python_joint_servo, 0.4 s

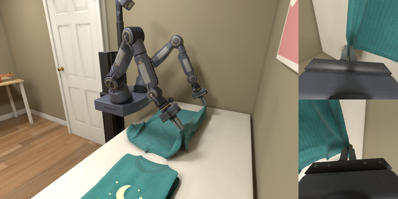R joints -7 38 -26 115 -22 -19 -82, 554 -285 151, 69 0 -72, 72 0 69, 4. L joints -3 46 -17 106 18 -6 -120, 569 256 97, 54 0 -84, -84 0 -54, 4. Torso joints 584. Base. Camera 779 -1021 580, -46 82 -34, 87 49 -1
right.servo_j([-0.116, 0.656, -0.458, 2.016, -0.383, -0.335, -1.435])
right.gripper.move(0.004)
left.servo_j([-0.047, 0.798, -0.291, 1.844, 0.321, -0.109, -2.095])
left.gripper.move(0.004)
torso.move(0.584)
base.move(0.000, 0.000, 0.000)

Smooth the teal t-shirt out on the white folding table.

right.servo_j([-0.124, 0.661, -0.474, 2.038, -0.370, -0.392, -1.446])
right.gripper.move(0.007)
left.servo_j([-0.018, 0.789, -0.259, 1.864, 0.305, -0.144, -2.097])
left.gripper.move(0.006)
